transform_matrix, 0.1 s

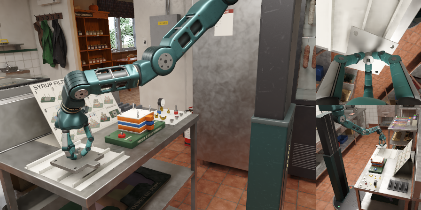R 396 451 81, -1 -1 -100, -99 15 1, 21, tips 0 -18 152, 16 9 152, -16 9 151. Base. Camera -231 902 435, 53 -80 -27, -84 -54 -4
matrix: -0.149 -0.989 -0.008 0.396 -0.989 0.150 -0.009 0.451 0.010 0.006 -1.000 0.081; gripper: 0.021; thumb: 0.000 -0.018 0.152; index: 0.016 0.009 0.152; middle: -0.016 0.009 0.151
base: 0.000 0.000 0.000

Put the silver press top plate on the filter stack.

matrix: -0.158 -0.987 -0.026 0.406 -0.987 0.158 -0.034 0.416 0.038 0.021 -0.999 0.094; gripper: 0.019; thumb: 0.000 0.011 0.133; index: -0.019 -0.012 0.123; middle: 0.017 -0.010 0.124
